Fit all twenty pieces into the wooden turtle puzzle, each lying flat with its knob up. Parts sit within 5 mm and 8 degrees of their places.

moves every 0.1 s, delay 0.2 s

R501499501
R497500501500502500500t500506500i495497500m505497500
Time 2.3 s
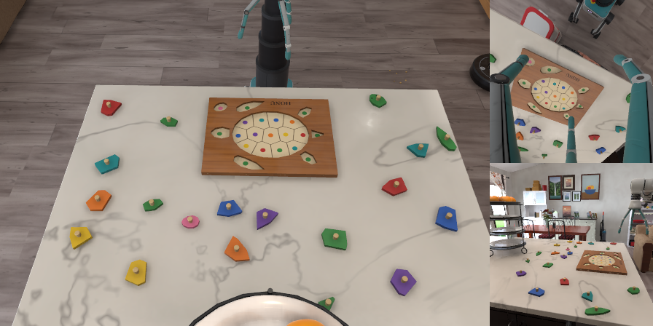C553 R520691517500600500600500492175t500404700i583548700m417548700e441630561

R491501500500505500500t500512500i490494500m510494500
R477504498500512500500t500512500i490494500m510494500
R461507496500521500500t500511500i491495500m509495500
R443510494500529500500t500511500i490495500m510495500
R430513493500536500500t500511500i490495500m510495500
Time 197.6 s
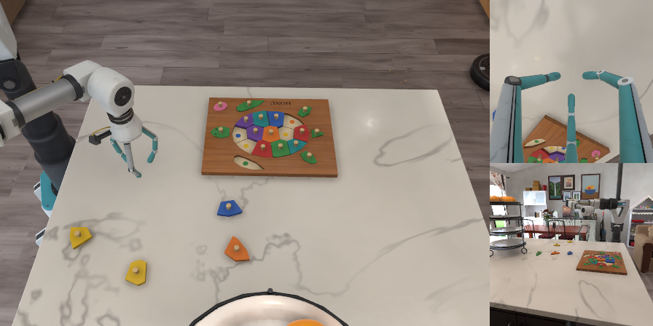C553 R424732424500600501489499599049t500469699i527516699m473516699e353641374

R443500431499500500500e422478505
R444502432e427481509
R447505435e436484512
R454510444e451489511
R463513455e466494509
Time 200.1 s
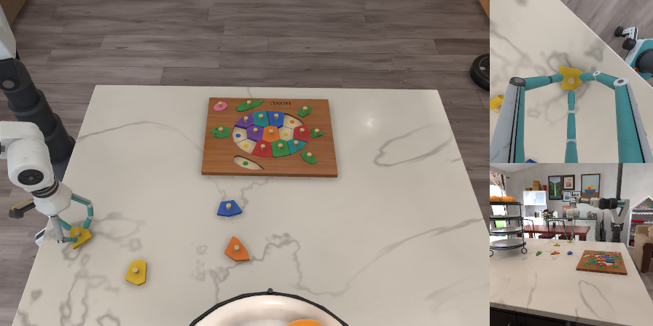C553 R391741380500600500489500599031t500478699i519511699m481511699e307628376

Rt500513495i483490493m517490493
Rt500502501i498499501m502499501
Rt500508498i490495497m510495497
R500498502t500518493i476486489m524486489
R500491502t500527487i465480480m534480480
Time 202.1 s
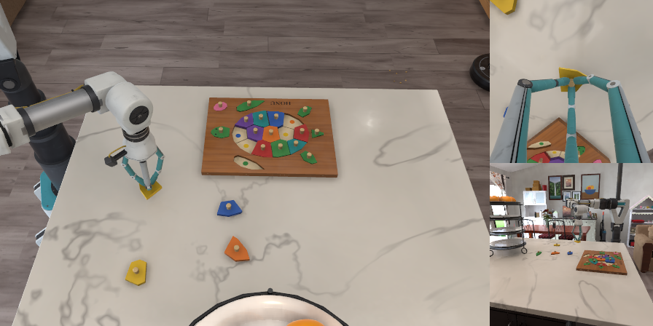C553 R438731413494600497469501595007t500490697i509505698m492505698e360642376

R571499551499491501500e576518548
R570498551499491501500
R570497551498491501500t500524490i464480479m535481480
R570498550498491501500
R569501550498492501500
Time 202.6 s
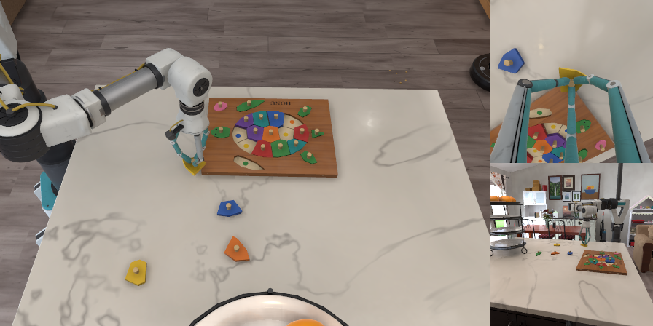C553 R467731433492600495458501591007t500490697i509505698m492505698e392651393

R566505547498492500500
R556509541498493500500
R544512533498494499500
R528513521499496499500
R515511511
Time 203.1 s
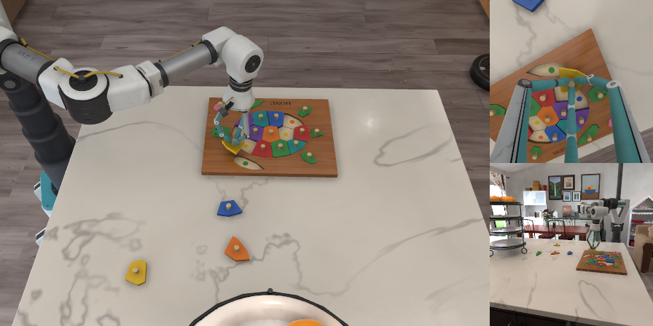C553 R495732452490599492448501585007t500490697i509506698m492505698e416656423

R505507504
hold
hold
hold
hold
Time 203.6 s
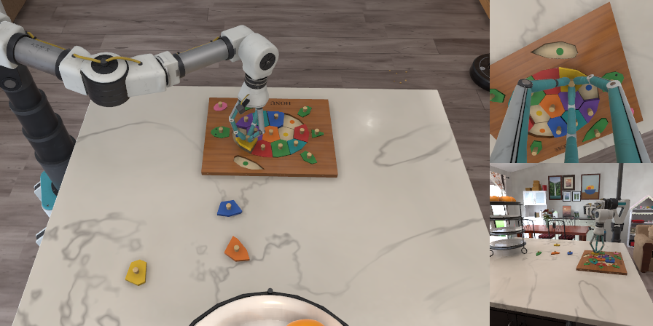C553 R502737457490599491445502583007t500490697i509506698m492505698e421658435

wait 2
R497498500
R496498500
hold
R497498500t500523490i463479478m536482479
hold
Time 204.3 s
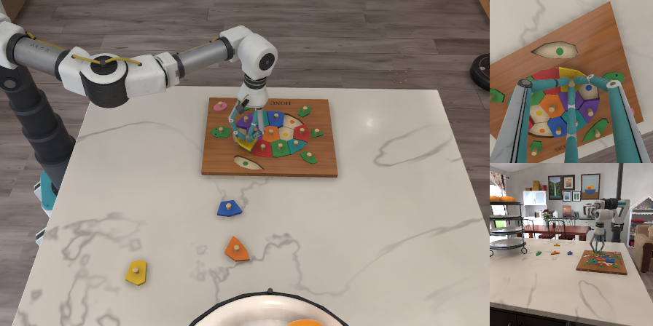C553 R502737457491599491445503583007t500490697i509506698m492505698e421658434

hold
R498498500500499501500
R499499500502498503500
R499500501503497505500
R499501501
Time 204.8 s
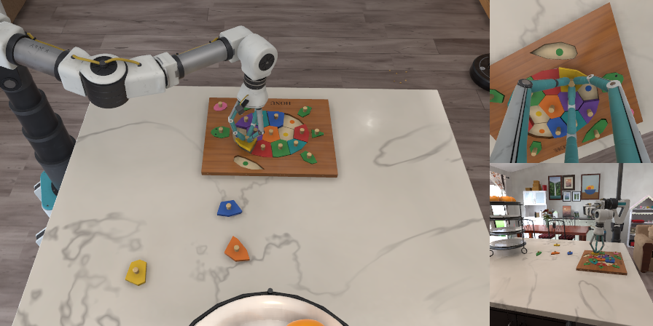C553 R502737457490599491444502583007t500490697i509506698m492505698e421658434

R498503502
R497503501
R498504501
R500502503
R501501504501500500500
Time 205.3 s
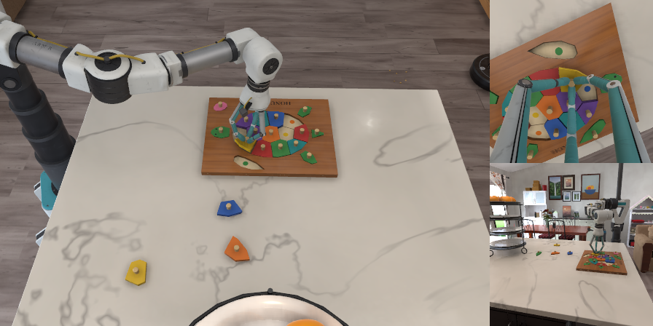C553 R502738457486599493442498582007t500490697i509506698m492505698e422658438

R500501503502500498500e501498501
R498501501504500496500t500522491
R496502498505500494500
R495502498506500494500
R494503497506500494500
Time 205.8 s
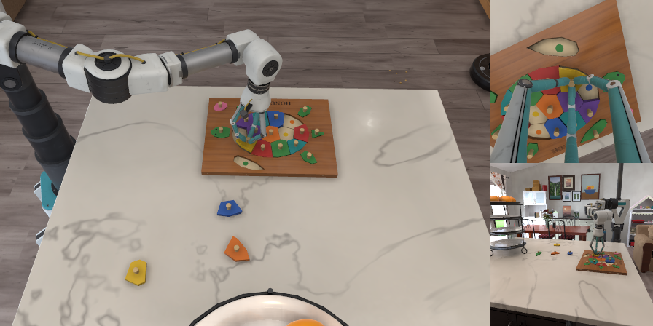C553 R503740458489599496442497581007t500490697i509505698m492505698e422658438

R495503498505500495500
hold
hold
hold
hold
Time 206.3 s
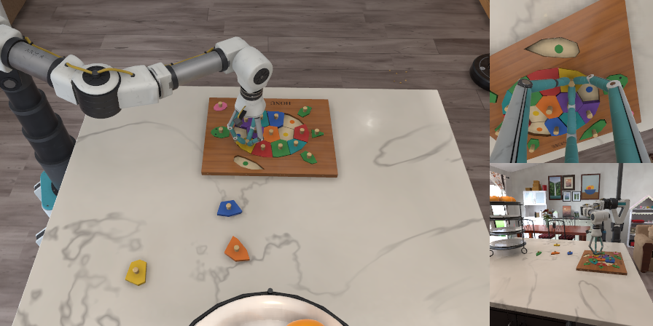C553 R502741457495600502442495581007t500490697i509505698m492505698e418659427

R498498501t500515495i474486487m524488488
Rt500503499i494497498m506497498
R498497501t500499500i501500500m499500500
Rt500499500i501501500m499501500
Rt500499500i501501500m499501500
R498496501t500498500i501501500m499501500
R498490500t500492500i507504500m493504500
R498484500t500485501i512507500m487507501
R497482497500501500500t500484501i514508500m485508501
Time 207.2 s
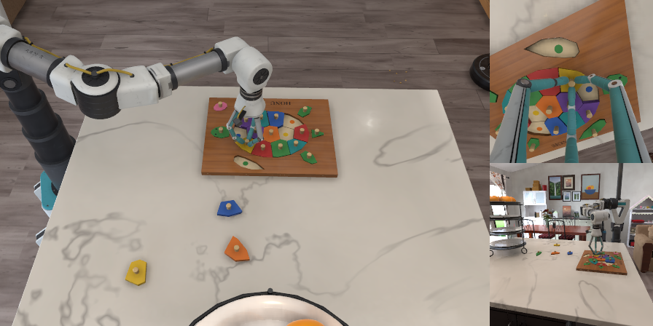C553 R502741458495600502442495581013t500487698i512507699m489507698e417659427

R496483492500502500500i510505501
R493484478500505499500
R489483463500508499500
R484486446499512499500t500499501
R481489433499515499500
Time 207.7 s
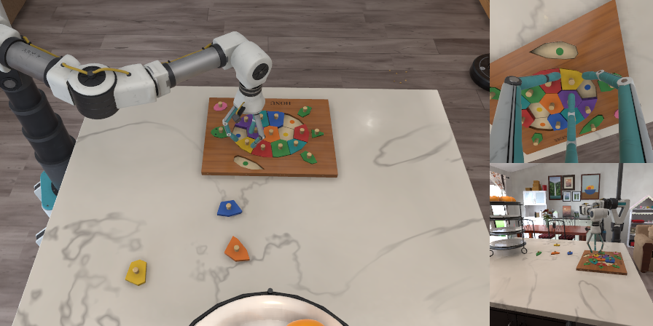C553 R501736455496600503443495582048t500469699i527515700m474515699e416657424

R480494426499516498500
R479497424499517498500e470494461
R479501424499517498500
R480505426498516499500
R482510435498514499500m499500500
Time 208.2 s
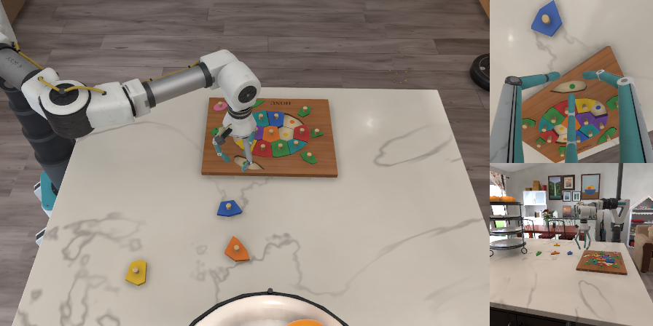C553 R496732429498600502460497592050t500468700i527515700m473516699e406655407

R485514447499512499500
R489513465499508499500
R493511480
R496506491499502500500
hold
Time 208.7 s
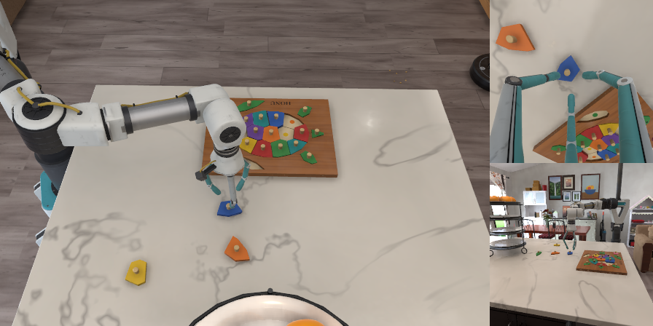C553 R490737404500600501478499598050t500468700i527515700m473516699e397654398

R498500500
hold
hold
hold
hold
hold
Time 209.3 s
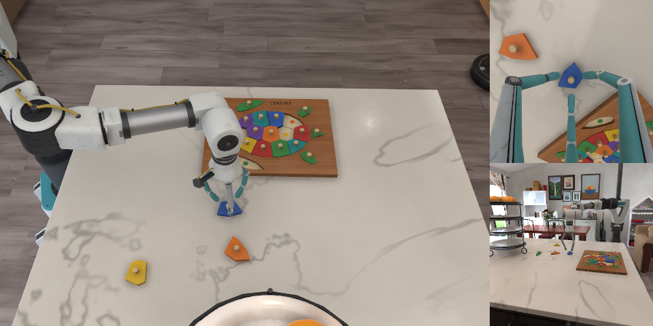C553 R489739402500600500480500598050t500468700i527515700m473516699e396654397

R499498502
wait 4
R498504501t500506500i495497500m504498500
R499509500t500512500i490494500m509495500
R499512500t500513500i489494500m510494500
R499511500t500513500i489494500m510494500
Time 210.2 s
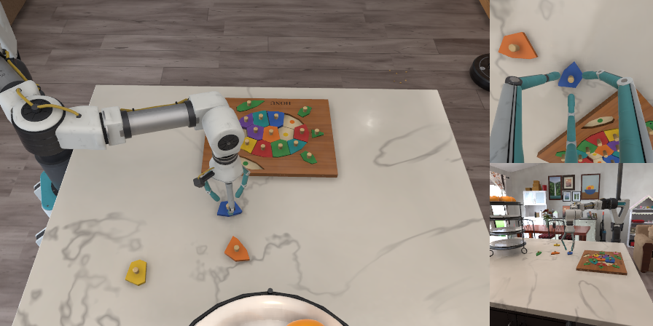C553 R489739402500600500480500598048t500470700i526515700m473515699e397655398

R498507501t500506500i495497500m510494500
R498503501t500506500i495497500m504498500
Ri496498500m504498500
Rt500505499i494497498m504498499
Rt500511496i486492494m514492495
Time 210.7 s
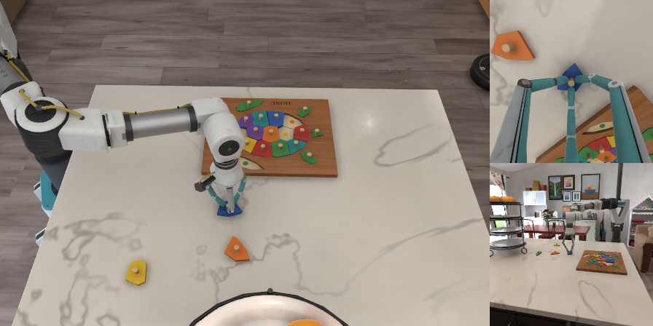C553 R490743402500600500480500598015t500486700i513507700m488507699e397656398

R498497501t500511496i486492494
R498490501t500509496i489493495m511494495
R498480502500501500500t500508497i489493496m510494496
R499469509500506499500i490493496
R500463519500513499500t500509497i488492495m511493495
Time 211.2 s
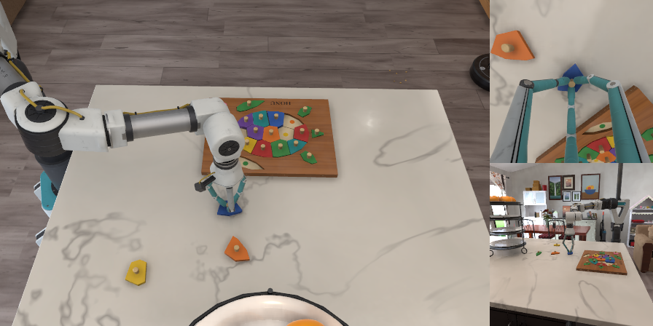C553 R490743402500600500480500598009t500490699i510506699m490506699e397656398

R501467535500524498500i487492495m512493495e505490502
R503476549500534498500e507494506
R504486561500542498500
R504493569500548497500t500510497i486491494m513492495
R505496573500551497500t500512496i484490493m515491494
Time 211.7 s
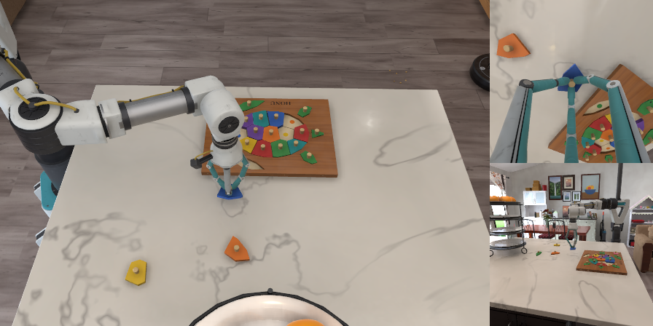C553 R490732411502600500502500600009t500490699i510506699m490506699e397652397

R505498574500552497500t500513495i482489492m517490492
R505498575499553497500t500514495i481489492m518490492
R505499575499553497500i482489492m517491493
R505502574498552498500e529508540
R505505571498550498500
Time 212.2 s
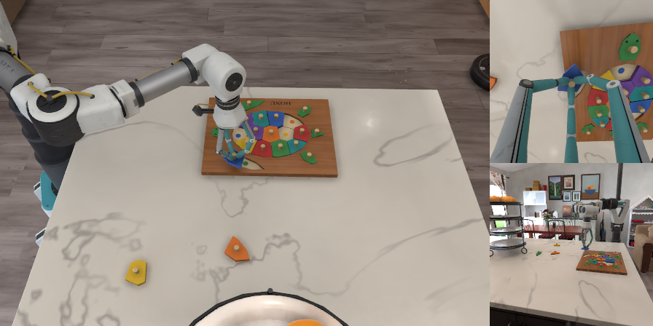C553 R493730438505600497564499577008t500490698i510506699m491505698e404655405

R505509561498543498500
R504512550498534498500
R502513532499523499500
R500511518499513499500t500510496i485491493m514492494
R499507508t500508498i488492495m511493496
